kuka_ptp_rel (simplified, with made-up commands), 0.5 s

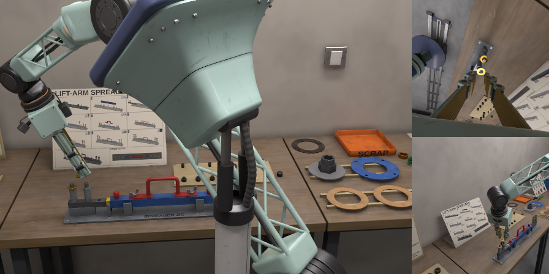R joints -21 37 84 -20 72 -49, 805 182 165, -6 -37 -93, 98 -19 2, 26. Torso joints 17. Base. Camera -490 549 869, 77 -48 -42, -53 -85 0

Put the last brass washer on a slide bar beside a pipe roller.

PTP_REL {A1 -0.30, A2 0.21, A3 0.12, A4 0.23, A5 0.01, A6 0.70}
GRIP(0.8)
